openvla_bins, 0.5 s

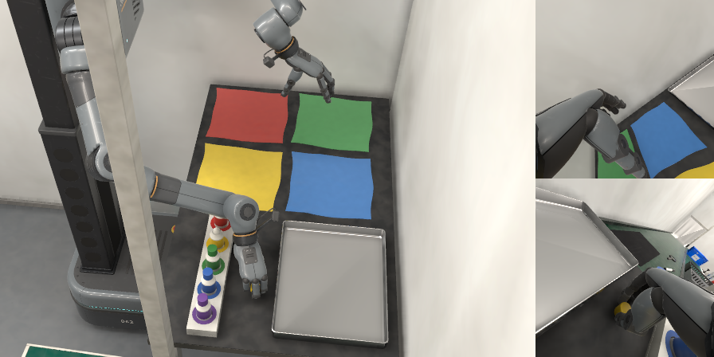R -29 282 1735, -1 67 74, 22 72 -65, 15, tips 17 31 123, 25 61 124, 6 64 125, -13 41 63. L 105 -227 1770, -2 68 74, -100 -8 4, 96, tips 17 13 122, 29 -106 123, 6 -107 125, -18 -107 121. Base. Camera 1492, 2 -68 -74

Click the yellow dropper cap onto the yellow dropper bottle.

128 123 122 128 128 128 1 128 128 128 128 128 128 128 128 128 128 128 126 128 128 128 128 128 128 255 128 128 128 128 128 128 128 128 128 128 128 128 128 128 128
